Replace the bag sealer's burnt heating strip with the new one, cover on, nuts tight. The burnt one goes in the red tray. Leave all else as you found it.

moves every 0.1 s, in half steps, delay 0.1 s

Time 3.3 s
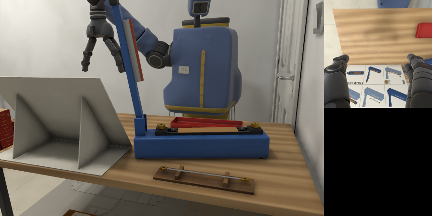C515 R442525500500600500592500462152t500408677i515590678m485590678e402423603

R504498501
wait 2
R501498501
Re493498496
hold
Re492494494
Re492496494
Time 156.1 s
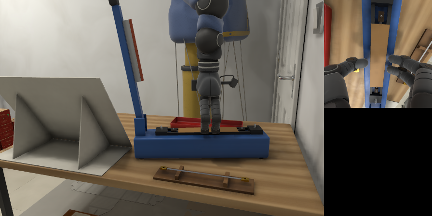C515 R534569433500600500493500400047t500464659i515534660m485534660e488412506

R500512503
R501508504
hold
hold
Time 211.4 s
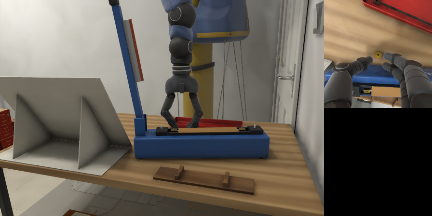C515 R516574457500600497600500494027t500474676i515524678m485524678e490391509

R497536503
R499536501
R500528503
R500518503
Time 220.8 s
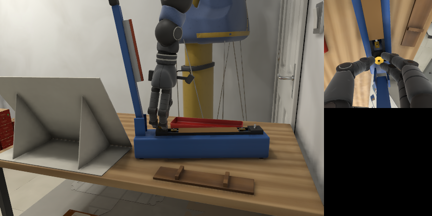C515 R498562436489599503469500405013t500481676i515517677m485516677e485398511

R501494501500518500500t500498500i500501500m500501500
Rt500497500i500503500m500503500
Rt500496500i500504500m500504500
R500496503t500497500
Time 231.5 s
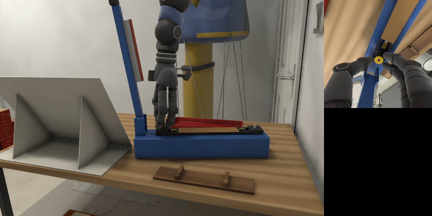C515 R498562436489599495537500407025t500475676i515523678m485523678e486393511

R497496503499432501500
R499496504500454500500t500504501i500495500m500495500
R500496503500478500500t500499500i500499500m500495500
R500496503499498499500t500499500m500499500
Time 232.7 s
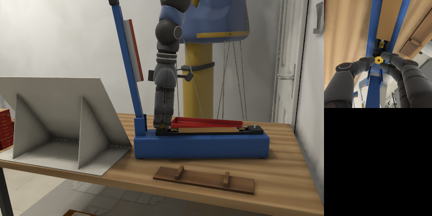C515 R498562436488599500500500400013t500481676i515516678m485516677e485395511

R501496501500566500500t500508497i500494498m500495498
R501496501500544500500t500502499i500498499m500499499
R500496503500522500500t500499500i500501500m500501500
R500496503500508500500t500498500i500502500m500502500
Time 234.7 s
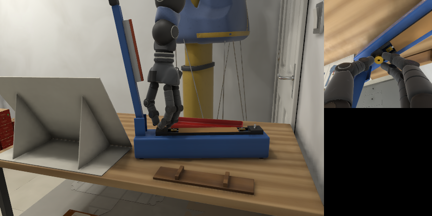C515 R498562436492599491572500431017t500479676i515519678m485518678e487389512

R500498503500512500500t500504499i500497499m500497499
R500498503500536500500t500510497i500493497m500494497
R501496504499560499500t500513496i500491497m500491497
R503496503499576499500t500511496
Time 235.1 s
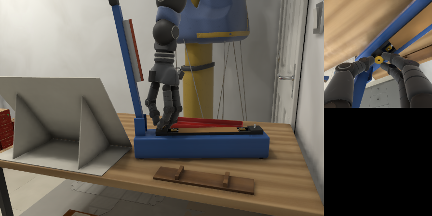C515 R498562436490599493559500419015t500480676i515519678m485517678e487390512

R503496503500584500500i500490497m500490497
R503496500500588500500
R503496500500586500500
R501496501500578500500t500511496
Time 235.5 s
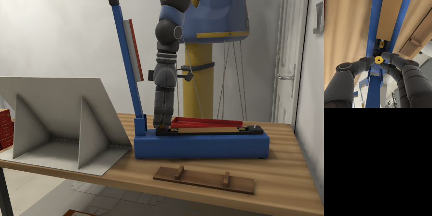C515 R498562436488599500500500400013t500481676i515518678m485516678e485395511

R501498501500566500500t500508497i500493498m500494498
R501498501500544500500t500503499i500498499m500498499
R501496501500522500500t500499500i500501500m500501500
R500496503500508500500t500498500i500503500m500502500
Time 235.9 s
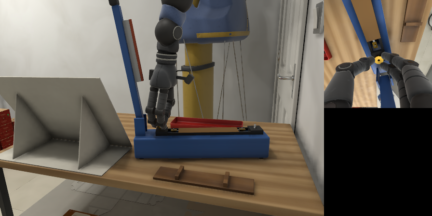C515 R499562436489599505459500409015t500480676i515518678m485517678e485400511

Rt500497500i500504500m500503500
Rt500497500m500503500
hold
Rt500499500
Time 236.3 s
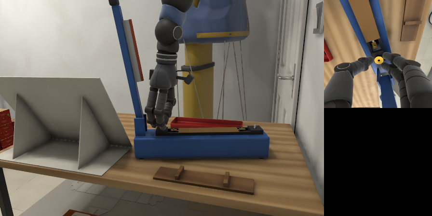C515 R499562436489599505457500410022t500476676i515522678m485520678e485400510

Ri500501500m500503500
Rt500499500
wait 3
R500498503500466500500
R499498504500432500500
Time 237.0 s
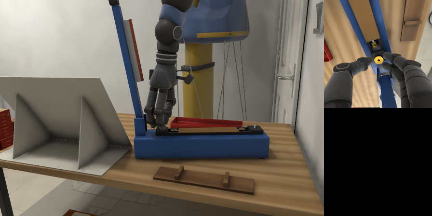C515 R499562436489599505457500410025t500475676i515523678m485523678e485400511

R497496506499418501500
R499496507500414500500
R497496506500412500500
R496496504500412500500t500504500i500496500m500496500
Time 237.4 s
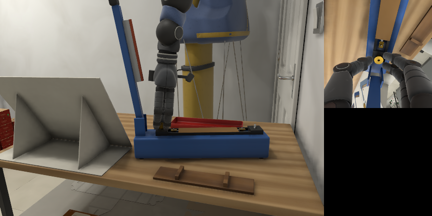C515 R498562436488599498513500401025t500475676i515523678m485523678e485395511

R497496503500420500500i500495500m500495500
R497496503499434499500t500504500
R499496504499456499500t500504500i500495500m500495500
R500496503500478500500t500504500i500499500m500495500
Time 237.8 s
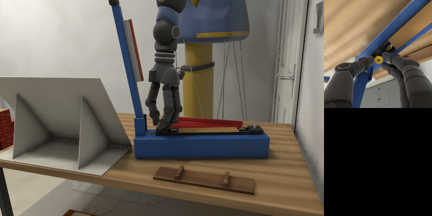C515 R498562436491599492567500425018t500479676i515519678m485519678e487389512

R500496503500496500500t500500501m500499500
R500498503499512499500t500504498i500496498m500497498
R501498501499538499500t500509496i500492497m500494497
R501496501500560500500t500513494i500490496m500491496
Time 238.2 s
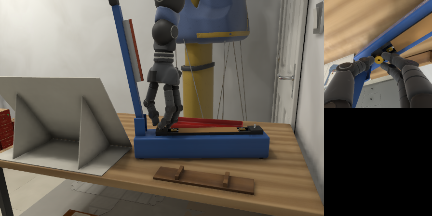C515 R498562436492599491572500431016t500479677i515519678m485517679e487389512

R503496503500576500500i500491497
R504496501500586500500i500491497m500493498
R503496500500588500500t500511496
R503496500500586500500
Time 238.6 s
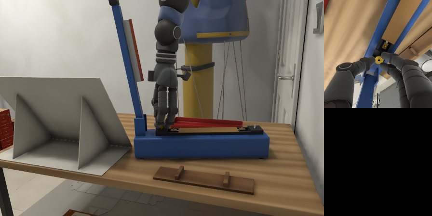C515 R498562436488599497525500403012t500481676i515517677m485515677e485394511

R501496501500580500500
R501496501500568500500t500509497i500494498m500495498
R501496501500544500500t500503499i500498499m500498499
R501496501500522500500t500499500i500501500m500501500
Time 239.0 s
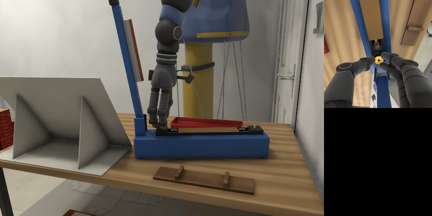C515 R498562436489599504467500406012t500481676i515517678m485515677e485399511

Rt500498500i500502500m500502500
R500496503500502500500t500497500i500503500m500503500
Rt500497500i500504500m500503500
Rm500503500
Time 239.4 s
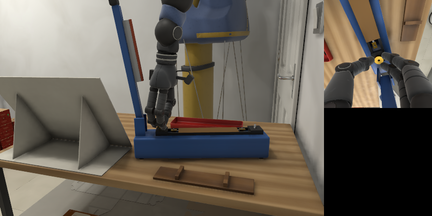C515 R499562436489599506457500410017t500479676i515519678m485517677e485400510

Rt500499500
R500496503497494500500
R499496504497466500500i500501500m500502500
R497496506500436500500t500499500m500503500
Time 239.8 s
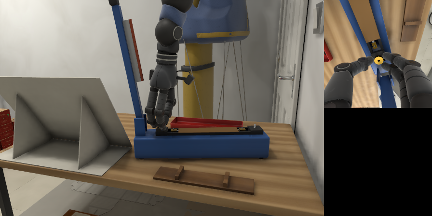C515 R499562436489599505459500409022t500477676i515522678m485520677e485400511

R497496506501420501500i500501500
R499496504500414500500
R499496504500412500500t500499500
R496496504500412500500t500504500i500496500m500497500
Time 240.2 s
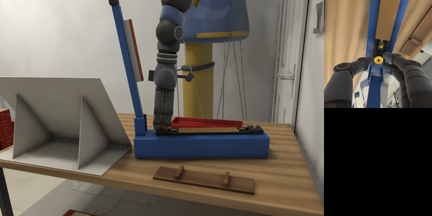C515 R498562436488599498513500401024t500476676i515523678m485523677e485395511

R499496504500420500500
R497496503500434500500t500504500i500496500
R497496503499456499500t500499500i500495500m500496500
R500496503499478499500t500499500i500500501
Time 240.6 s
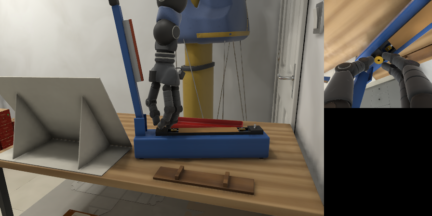C515 R498562436491599492567500425019t500478677i515520678m485520677e487390512

R500496503500496500500m500497501
R500498503500512500500i500501500m500496501
R500498503500538500500m500496500
R501496504500560500500t500501500i500497499m500499500
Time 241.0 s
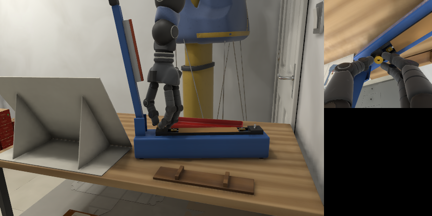C515 R498562436491599491571500429018t500477677i515520679m485517678e487389512

R503496503499576499500t500505498i500494498m500496498
R503498503499584499500t500510497i500491497m500493497
R501496501500588500500t500512496i500490497m500490496
R501496501500586500500t500511496
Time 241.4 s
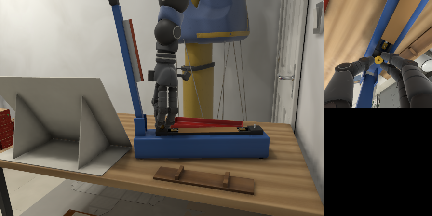C515 R498562436489599496525499403014t500480676i515516678m485516678e485394512

R501496501500578500500t500511496i500491497m500491497
R501496501500566500500t500508497i500493498m500493498
R501496501500544500500t500503499i500498499m500498499
R500496503500522500500t500499500i500501500m500501500
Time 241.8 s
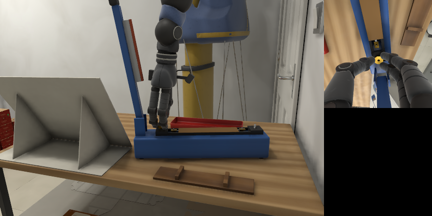C515 R499562436489599504467500406012t500481676i515516678m485515678e485399511

R500496503500508500500t500498500i500502500m500502500
Rt500497500i500503500m500503500
Rt500496500i500504500m500504500
Rt500497500
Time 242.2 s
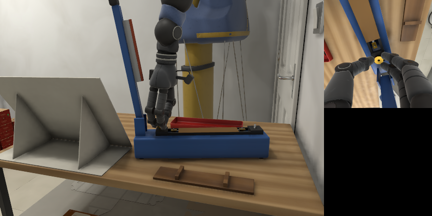C515 R499562436489599505457500410017t500479676i515518678m485518678e484400511

Rt500499500i500503500m500503500
Ri500503500m500503500
hold
Rt500499500
hold
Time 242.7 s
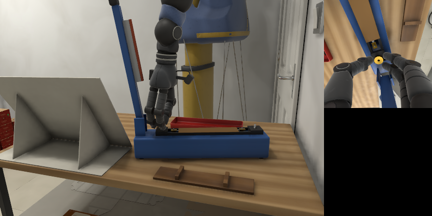C515 R499562436489599505457500410024t500476676i515522678m485522678e485400511

hold
R499498504500468500500
R499498504500434500500
R500496506499416501500
R499496507499412501500
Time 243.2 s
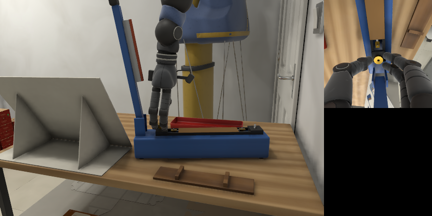C515 R499562436488599501488500401025t500475676i515523678m485523678e485398511

R497496506500412500500
R496496504500414500500t500503500i500496500m500496500
R497496503500420500500t500504501i500495500m500495500
R497496503500432500500m500495500
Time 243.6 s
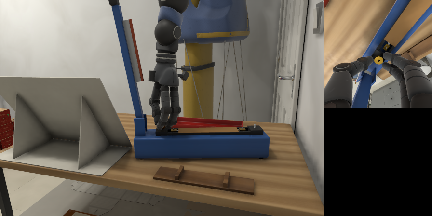C515 R498562436489599494552500414023t500476676i515522678m485521678e486392511

R499496504500456500500t500504500i500495500m500495500
R500496503499478499500t500500499i500499500m500495500
R500496503499496499500t500504498i500498499m500498499
R500498503500512500500t500509497i500495498m500496498
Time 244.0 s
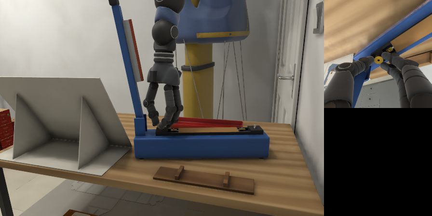C515 R498562436492599491574500432017t500478677i515519678m485517679e487388512

R500498503500538500500t500513496i500492497m500493497
R503496503500562500500t500509497i500494498m500494498
R503496503500576500500t500509497i500492497m500493497
R503496500499584499500t500510496i500491497m500492497
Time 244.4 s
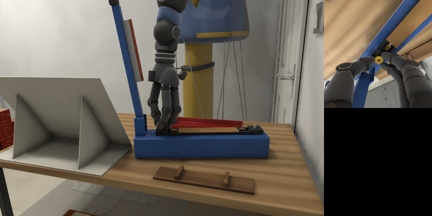C515 R498562436489599494547500412015t500480676i515518678m485517678e486391512

R503496500499588499500t500511496m500491497
R503496503500586500500i500491497
R501496501500580500500t500512496
R503496500500568500500t500509497i500493498m500494498
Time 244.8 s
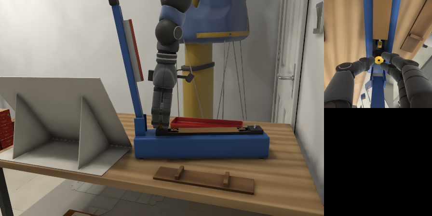C515 R498562436488599501485500401014t500480676i515518678m485517678e485397511

R501496501500544500500t500503499i500498499m500498499
R501496501500522500500t500499500i500501500m500501500
R500496503500508500500t500498500i500502500m500502500
Rt500497500i500503500m500503500
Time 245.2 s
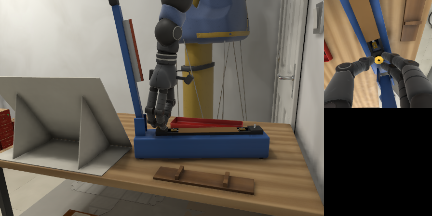C515 R499562436489599505457500410017t500479677i515519678m485518678e485400511

Rt500497500i500503500m500503500
hold
Rt500499500
R500496503500494500500i500501500m500502500
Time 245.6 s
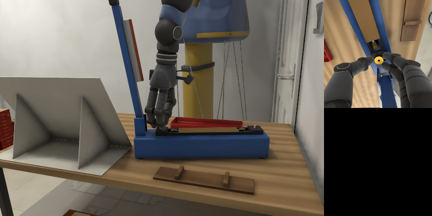C515 R499562436489599505457500410023t500476677i515522678m485521678e485400511

R499496504500466500500i500501500m500502500
R499496504500436500500t500499500
R499496504499420501500
R499498507499414501500
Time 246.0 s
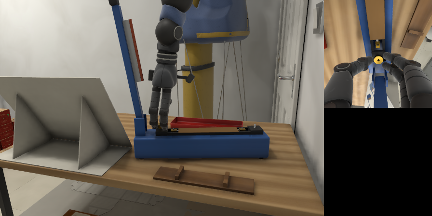C515 R499562436488599501488500401025t500476677i515523678m485523678e485398511

R497496506500410500500
R496496504500412500500t500504500i500495500m500496500
R497496503500422500500t500505500m500495500
R497496503500434500500t500505500i500495500m500495500
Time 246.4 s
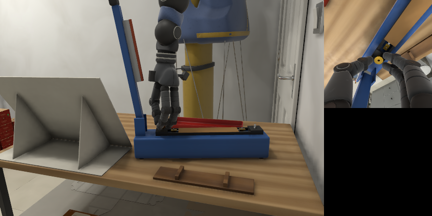C515 R498562436489599494552500414022t500477677i515521678m485521678e486392511

R497496503500454500500t500505500i500495500m500495500
R500496503499478499500t500500499i500494500m500495500
R500496503499498499500t500499500i500499500m500495500
R500498503500512500500t500504499i500497499m500498499
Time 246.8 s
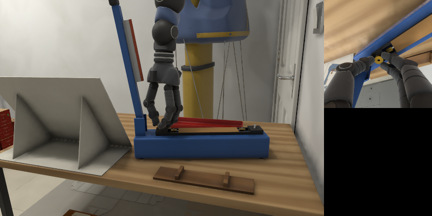C515 R498562436492599491574500432015t500479677i515517679m485517679e487388512

R500498503500536500500t500510497i500494497m500496498
R501496504500560500500t500512496i500493497m500495497
R503496503499576499500i500492497m500493497
R501496501499584499500t500511496i500491497m500492497
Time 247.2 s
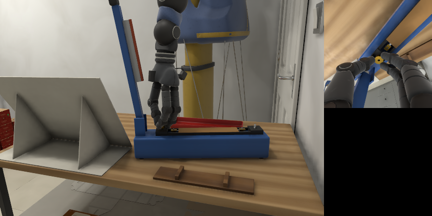C515 R498562436489599494548500412013t500481676i515517678m485516678e486391512

R503496500500588500500t500512496
R503496500500586500500t500512495i500490496m500491497
R503496500500578500500m500492497
R501496501500568500500t500509496i500493497m500494497
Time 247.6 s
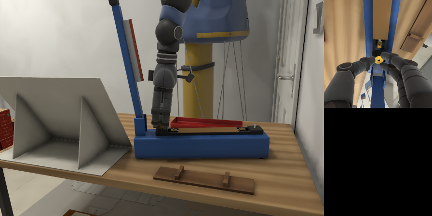C515 R498562436488599501485500401012t500481676i515516678m485515678e485397511

R501496501500546500500t500503499i500497499m500498499
R501496501500522500500t500499500i500501500m500501500
R500496503500508500500t500498500i500502500m500502500
Rt500497500i500504500m500503500
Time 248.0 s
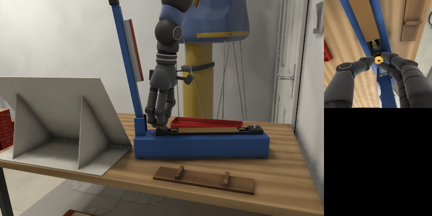C515 R499562436489599505457500410014t500480677i515517678m485516678e485400511

Rt500496500i500504500m500504500
Rt500496500i500506500m500506500
Ri500504500m500506500
Rt500499500i500502500m500503500
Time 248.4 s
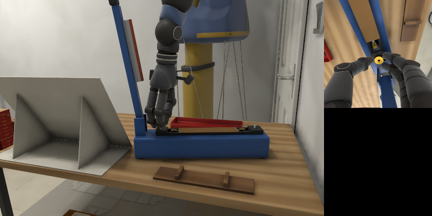C515 R499562436489599505457500410024t500476677i515522678m485521678e485400510

hold
R500496503
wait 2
R499496504500466500500
R499496504500432500500
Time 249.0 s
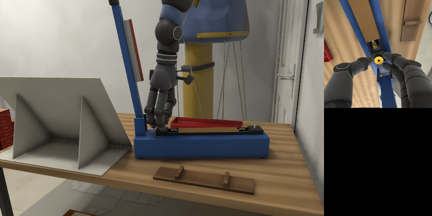C515 R499562436489599505460500408026t500475677i515524678m485523678e485400510

R497496506499416501500
R499496507500412500500
R497496506500412500500
R497496503500414500500t500504500i500495500m500497500
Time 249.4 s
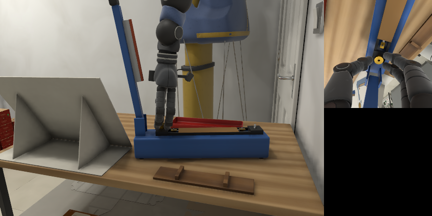C515 R498562436488599497522500402026t500475677i515524678m485523678e485395511

R499498504500420500500t500505500i500494500m500496500
R497496503499432499500t500505500i500494500
R497496503499456499500t500501500i500494500m500496501
R500496503500478500500t500499500i500499500m500496501
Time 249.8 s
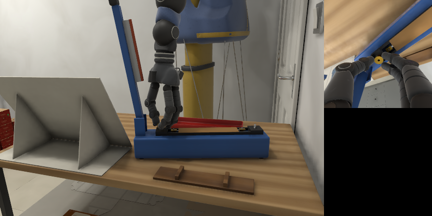C515 R498562436491599491570500429018t500479677i515519679m485520678e487389512

R500496503500496500500i500499499m500495500
R500496503500512500500m500498500
R500496503499538499500t500506498i500494498m500496498
R500498503499562499500t500511496i500490497m500493497
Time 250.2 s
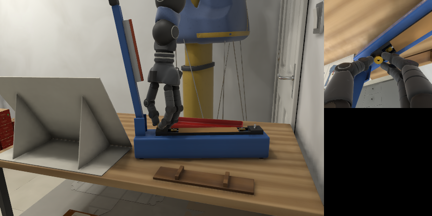C515 R498562436491599491569500427018t500477677i515518678m485518679e487389512

R503498503500576500500t500514495i500488496m500490496
R503496503500584500500
R501496501500588500500
R501496501500586500500m500491497
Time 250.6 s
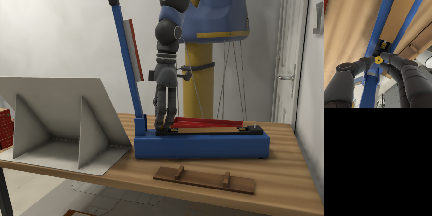C515 R498562436488599497517499401012t500481676i515516678m485516678e485394511

R501496501500578500500
R501496501500566500500t500508497i500493498m500494498
R500496503500544500500t500503499i500497499m500498499
R500496503500524500500t500499500i500501500m500501500
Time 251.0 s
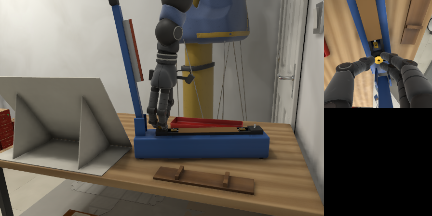C515 R499562436489599504467500406012t500481676i515516678m485515678e485399511

Rt500498500i500502500m500502500
Rt500497500i500503500m500503500
Rt500496500i500504500m500504500
R500498503t500497500
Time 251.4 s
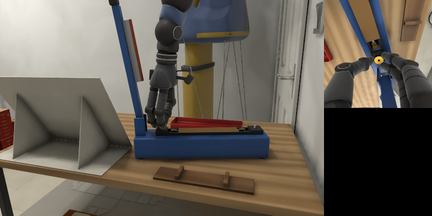C515 R499562436489599505457500410018t500478676i515519678m485518678e485400511

Rt500499500
R500496503500496500500i500503500m500503500
R499496504500466500500t500499500
R499496504500436500500t500499500
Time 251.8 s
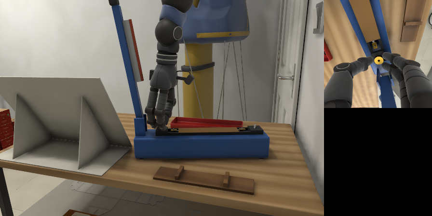C515 R499562436489599505461500408023t500476676i515522678m485522678e485400510

R497496506499418501500
R499496507500412500500
R497496506500412500500
R497496503500414500500t500503500i500495500m500496500
